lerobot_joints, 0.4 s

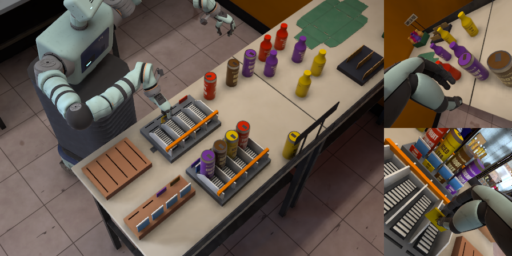R joints 106 54 -77 113 103 -114 137, 532 -100 130, 0 -1 -100, 95 -31 1, 0, tips 13 35 104, 18 46 105, 4 46 104. L joints 120 88 -92 108 108 -101 110, 551 342 213, 0 0 -100, -83 -56 0, 23, tips 13 -22 104, 20 -57 105, 5 -57 105. Torso joints 177. Base. Camera 1129 -915 1511, -29 49 -82, 86 51 0
{"right_j1.pos": 106.1, "right_j2.pos": 54.1, "right_j3.pos": -77.0, "right_j4.pos": 113.4, "right_j5.pos": 102.7, "right_j6.pos": -113.6, "right_j7.pos": 137.2, "right_grip.pos": 0, "right_thumb_x.pos": 13.5, "right_thumb_y.pos": 34.6, "right_thumb_z.pos": 103.9, "right_index_x.pos": 17.7, "right_index_y.pos": 46.4, "right_index_z.pos": 104.6, "right_middle_x.pos": 4.5, "right_middle_y.pos": 45.7, "right_middle_z.pos": 103.6, "left_j1.pos": 119.7, "left_j2.pos": 87.7, "left_j3.pos": -91.6, "left_j4.pos": 108.0, "left_j5.pos": 107.6, "left_j6.pos": -100.6, "left_j7.pos": 110.5, "left_grip.pos": 28, "left_thumb_x.pos": 12.6, "left_thumb_y.pos": -21.7, "left_thumb_z.pos": 104.4, "left_index_x.pos": 20.3, "left_index_y.pos": -57.2, "left_index_z.pos": 105.3, "left_middle_x.pos": 5.3, "left_middle_y.pos": -57.0, "left_middle_z.pos": 105.5, "t1.pos": 177.0, "forward.pos": 0.0, "left.pos": 0.0, "turn_left.pos": 0.0}

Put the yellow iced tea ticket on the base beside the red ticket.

{"right_j1.pos": 111.9, "right_j2.pos": 39.0, "right_j3.pos": -82.8, "right_j4.pos": 110.0, "right_j5.pos": 106.0, "right_j6.pos": -115.7, "right_j7.pos": 151.1, "right_grip.pos": 0, "right_thumb_x.pos": 13.6, "right_thumb_y.pos": 48.3, "right_thumb_z.pos": 98.2, "right_index_x.pos": 17.1, "right_index_y.pos": 39.8, "right_index_z.pos": 102.0, "right_middle_x.pos": 4.4, "right_middle_y.pos": 39.4, "right_middle_z.pos": 100.2, "left_j1.pos": 119.7, "left_j2.pos": 87.7, "left_j3.pos": -91.6, "left_j4.pos": 108.0, "left_j5.pos": 107.6, "left_j6.pos": -100.6, "left_j7.pos": 110.4, "left_grip.pos": 28, "left_thumb_x.pos": 12.2, "left_thumb_y.pos": -20.9, "left_thumb_z.pos": 103.9, "left_index_x.pos": 20.3, "left_index_y.pos": -57.1, "left_index_z.pos": 105.3, "left_middle_x.pos": 4.6, "left_middle_y.pos": -57.3, "left_middle_z.pos": 105.2, "t1.pos": 177.0, "forward.pos": 0.0, "left.pos": 0.0, "turn_left.pos": 0.0}
